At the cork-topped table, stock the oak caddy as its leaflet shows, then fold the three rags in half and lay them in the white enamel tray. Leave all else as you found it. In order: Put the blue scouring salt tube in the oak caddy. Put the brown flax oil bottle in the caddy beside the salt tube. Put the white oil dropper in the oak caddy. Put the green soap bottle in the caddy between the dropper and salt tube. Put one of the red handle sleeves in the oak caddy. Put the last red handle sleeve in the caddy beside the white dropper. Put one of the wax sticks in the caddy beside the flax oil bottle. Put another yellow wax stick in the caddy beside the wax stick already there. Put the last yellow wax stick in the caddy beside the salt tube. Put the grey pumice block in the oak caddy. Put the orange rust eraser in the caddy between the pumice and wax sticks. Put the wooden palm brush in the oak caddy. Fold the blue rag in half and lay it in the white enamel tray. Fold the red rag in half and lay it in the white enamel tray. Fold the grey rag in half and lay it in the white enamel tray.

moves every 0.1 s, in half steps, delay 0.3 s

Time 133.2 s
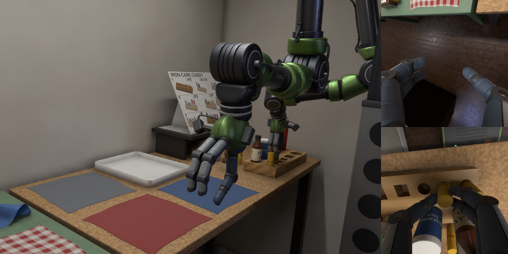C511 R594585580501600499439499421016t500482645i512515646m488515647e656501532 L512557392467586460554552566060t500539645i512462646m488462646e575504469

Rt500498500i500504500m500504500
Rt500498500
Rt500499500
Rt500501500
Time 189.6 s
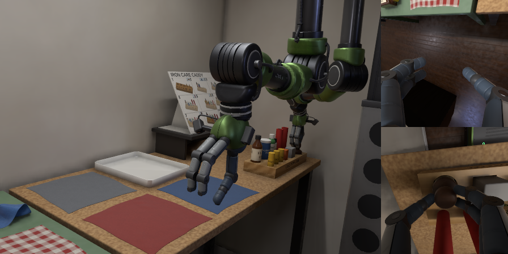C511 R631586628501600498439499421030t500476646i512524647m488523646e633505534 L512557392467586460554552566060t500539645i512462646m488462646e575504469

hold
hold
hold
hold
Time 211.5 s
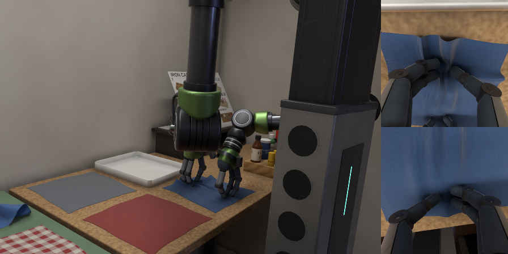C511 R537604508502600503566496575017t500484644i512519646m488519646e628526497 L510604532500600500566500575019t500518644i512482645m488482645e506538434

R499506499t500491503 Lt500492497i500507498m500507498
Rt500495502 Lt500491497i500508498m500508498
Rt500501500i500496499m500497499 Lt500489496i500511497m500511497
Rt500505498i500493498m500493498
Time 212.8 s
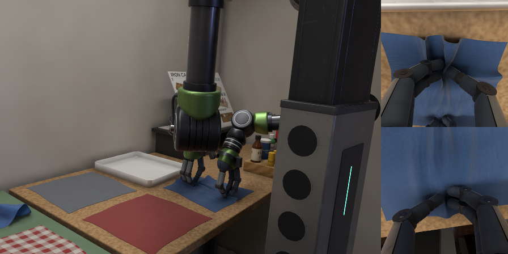C511 R537604508502600503566496575004t500491643i512513645m488512645e627527497 L509604532500600500566500575004t500511644i512490645m488489645e506538433

Rt500494503i500503502m500504502 Lt500504502m500497502
R500506500t500498501i500500501m500501501 L500508500t500505502i500496502m500498502
Rt500502499i500496499m500497499 Li500495502
R500504500t500505498i500494498m500495498 L500506500t500506502i500494502m500497502
Rt500507497i500493498m500493498 Lt500504502i500496502
Rt500512495i500489496m500490497 Lt500498499i500501500m500501500
R499506499t500511495i500489496m500491497 Lt500493498i500505499m500505499
Lt500490496i500507498m500507498
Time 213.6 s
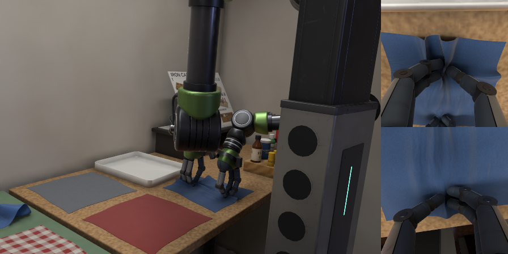C511 R537604508502600503566496575000t500493642i512512645m488509644e628527497 L510604532500600500566500575007t500512645i512489646m488488646e506538434

Rt500508496i500491497m500493497
Rt500506498i500493498m500494498 Lt500495498
Rt500509496i500491497m500492497 Lt500494498i500506498m500506498
Rt500511494i500488496m500490496 Lt500492496i500508497m500508497
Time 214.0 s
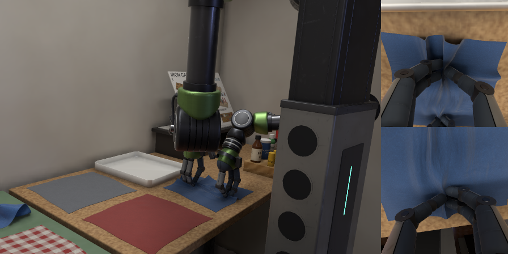C511 R537604508502600503566496575000t500495642i512510644m488509644e627527497 L509604531499600500566501575000t500507643i512491645m488490645e506538433

Rt500512494m500489496 Lt500489494i500511496m500511496
Ri500488495 Lt500486493i500513495m500513495
Lt500486493m500514495
R501504499 Li500513495
L500506500
R501506499
Rt500512494 Lt500486492
Ri500488495
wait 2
R501504499 L501504501
R501500499 L501500501
R501494499 L501494501
R501486499 L501486501
R500476497t500512494m500489495 L500474500
R500466497i500488495 L500464500t500485492
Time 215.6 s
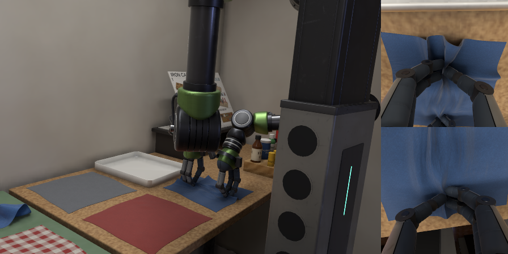C511 R537604508502600503566496575000t500495642i512510645m488508644e628527497 L509604531499600500566501575000t500506643i512493645m488490645e506538433

R500458497499500501500 L500458500
R501454499 L500454500
R501452499 L500452500
R501450499 L500450500499500501500
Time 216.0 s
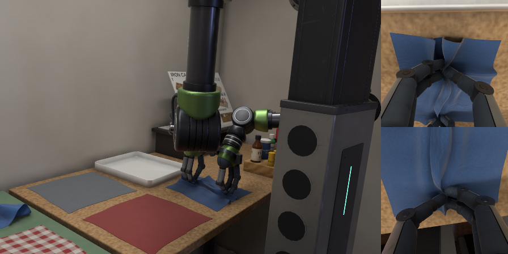C511 R537600508502600503566496575000t500496641i512509644m488508644e628526497 L510600532500600500566500575000t500506643i512493645m488491645e506538433

R500450500 L500450500
R500450500499498499500 L500450500
R499452499 L499450499
R500452497 L500450500500498500500m500513494
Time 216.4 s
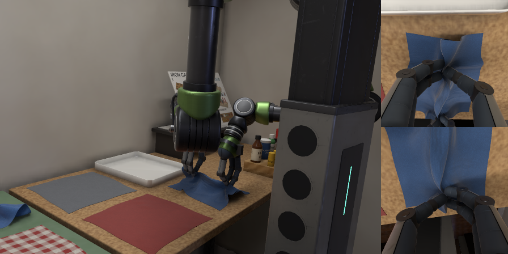C511 R537592508502600502566497575000t500496641i512509644m488508644e630525496 L510592531500600499566501575000t500506643i512493645m488491645e506538433

R500452497499500501500 L499450499i500513494
R501452499 L500450500
R500454500 L500452500
R501456499 L500454500
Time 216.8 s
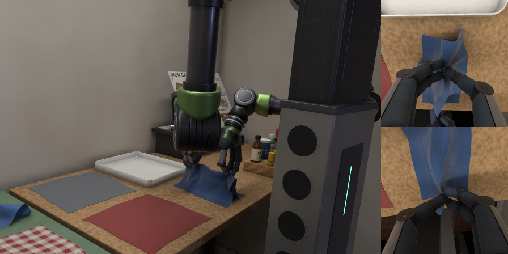C511 R536583508502600502565498576000t500496641i512508644m488508644e630525495 L510584531499600499566501575000t500506643i512493645m488491645e506538433

R500464500 L500462500
R501470499 L499468499
R499478499 L499478499
R500486497 L499484499
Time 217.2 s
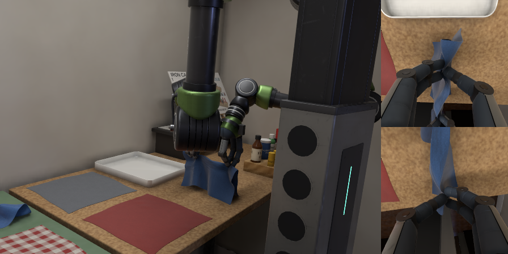C511 R537577508501600501565498576000t500496641i512508644m488508644e629525495 L510577531499600499566501575000t500506643i512493645m488491645e506538434

R500492497
hold
L500498500
hold
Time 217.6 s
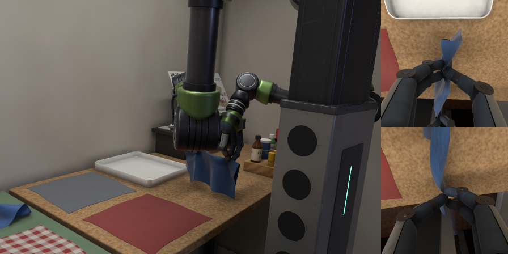C511 R536573508501600501566498576000t500496641i512508644m488508644e629525495 L510574531499600499566501575000t500506643i512493645m488491645e506538435

hold
hold
hold
hold
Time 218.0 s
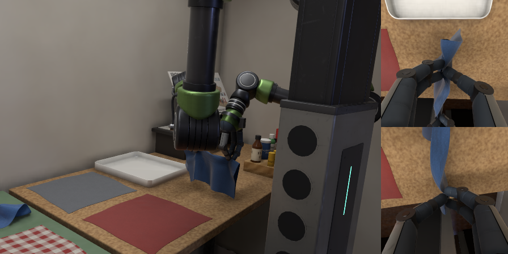C511 R536573508501600501566498576000t500496641i512508644m488508644e629525495 L510573531499600499566501576000t500506643i512493645m488491645e506538435

hold
hold
hold
hold
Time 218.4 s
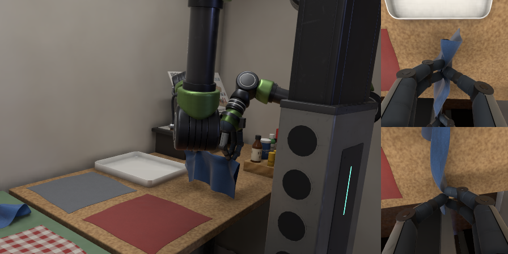C511 R536573508501600501566498576000t500496641i512508644m488508644e629525495 L510573531499600499566501576000t500506643i512493645m488491645e506538435

hold
hold
hold
hold
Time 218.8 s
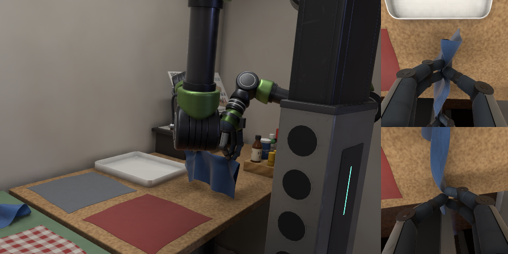C511 R536573508501600501566498576000t500496641i512508644m488508644e629525495 L510573531499600499566501576000t500506643i512493645m488491645e506538435

hold
hold
hold
R499496501 L496496501
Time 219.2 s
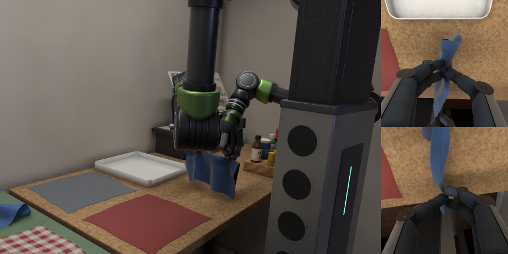C511 R536573508501600501566498576000t500496641i512508644m488508644e629525495 L510573531499600499566501576000t500506643i512493645m488491645e506538435

R496492504 L494492506
R490484510 L489484511
R486478517499498499500 L484476515499498501500
R479470524 L477468525
R473466532 L469464534
R464466544500498500500 L461466544
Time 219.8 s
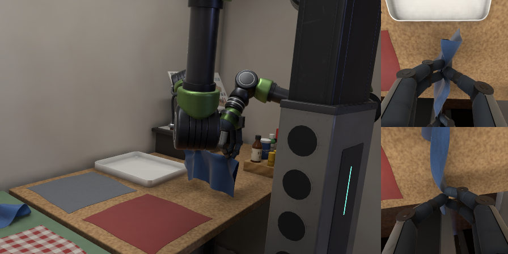C511 R535571510501600501565498576000t500496641i512508644m488508644e627527494 L508571533499600499565502576000t500506643i512493645m488491645e506537437

R459472555 L454470553501498501500
R454482559500498500500 L451480559
R453490563500498500500 L449488562
R453496563 L450494563500498500500
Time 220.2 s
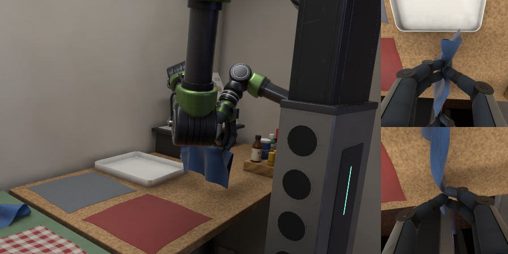C511 R530566516501600501565499576000t500496641i512508644m488508644e616531494 L503566539499600498565502576000t500506643i512493645m488491645e504536446

R451498565500498500500 L450496563
R453498563 L450498563500498500500
R451498565500498500500 L449498562
R453500563 L449498562501498501500
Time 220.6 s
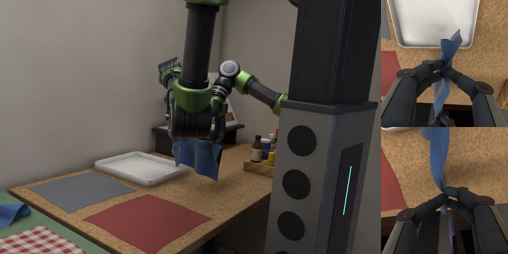C511 R521565528501600500564499577000t500496641i512508644m488508644e603535498 L493565551499600498564502577000t500506643i512493645m488491645e501534456

R453500563501496499500 L450498563501496501500
R453500563 L450498563
R451500562 L450498563
R450500563501498501500 L449498562
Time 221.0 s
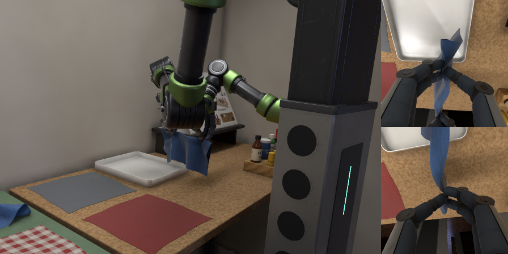C511 R513565539501600500563499578000t500496641i512508644m488508644e591537504 L485565561499600498563502578000t500506643i512493645m488491645e497530467

R450500563 L449498562501498501500
R451498565 L451496562
R453500563500498500500 L450496560
R453502563 L449500562501498499500
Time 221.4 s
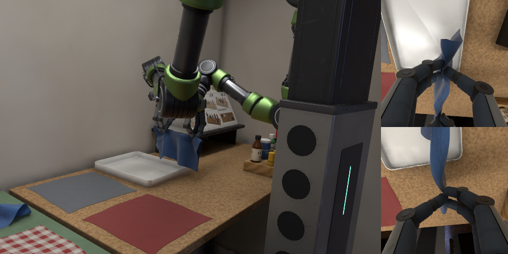C511 R505565548501600501562499578000t500496641i512508644m488508644e581537512 L478565571499600498562503578000t500506643i512493645m488491645e492525477

R451506562 L450504560
R453510558501498501500 L451510556501498501500
R457516551 L456514549501498501500
R463520539 L461518541
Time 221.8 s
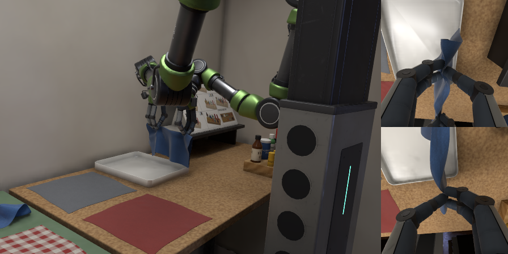C511 R497565559501600500561499579000t500496641i512508644m488508644e571536520 L469565581499600498562502579000t500506643i512493645m488491645e487517487

R470520529 L470518529
R479518518 L479514518
R487512510 L486510511
R494508503
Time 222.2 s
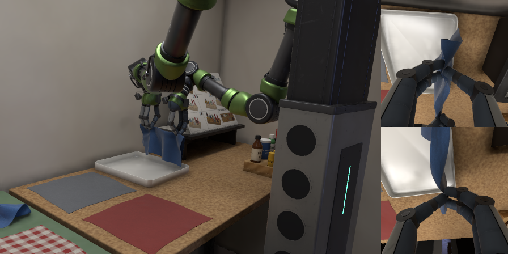C511 R491568567501600500561499580000t500496641i512508644m488508644e565534526 L463568589499600498561502579000t500506643i512493645m488491645e483509494

hold
L499498499
hold
L500498497500498500500
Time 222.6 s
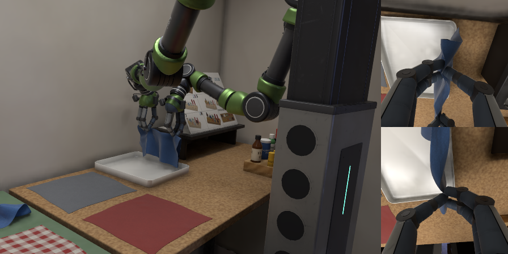C511 R489570569501600501561499579000t500496641i512508644m488508644e563533527 L461570590499600498561502579000t500506643i512493645m488491645e482507496

L500498497
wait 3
R500502494 L500500497
R499504496501500499500 L499502496
R496510493 L496508496503500500500
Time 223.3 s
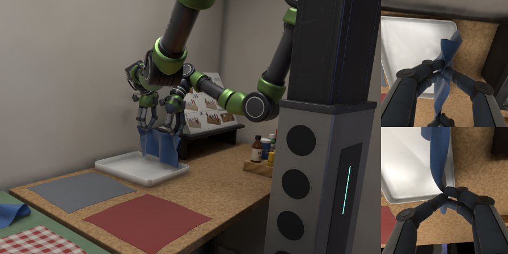C511 R489570569501600501561499579000t500496641i512508644m488508644e563533527 L461570590499600498560502580000t500506643i512493645m488491645e482507496

R494514491503500497500 L494512494
R493520487 L492518491503500497500
R492524486503500497500 L490522487504500496500
R489530483504500496500 L487526484506500494500
R486532480506500494500 L485530481507500496500
